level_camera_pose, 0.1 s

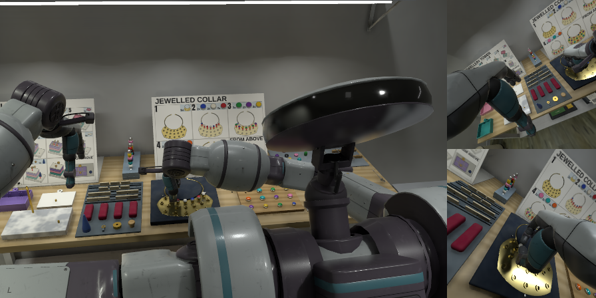R -152 758 1082, 0 100 6, -12 -6 99, 0, tips 24 44 133, 27 70 135, 9 55 79. L -381 544 902, 0 100 0, 18 0 -98, 119, tips 21 14 152, 30 -130 154, 6 -130 154. Base. Camera 795, 1 47 88, 100 -2 0
R462690521500600506488494599000t500500500i500500500m500500500 L405636475500600500518500402119t500500500i500500500m500500500 B500500500

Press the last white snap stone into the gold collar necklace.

R462690520500600507489493599000t501504498i501497499
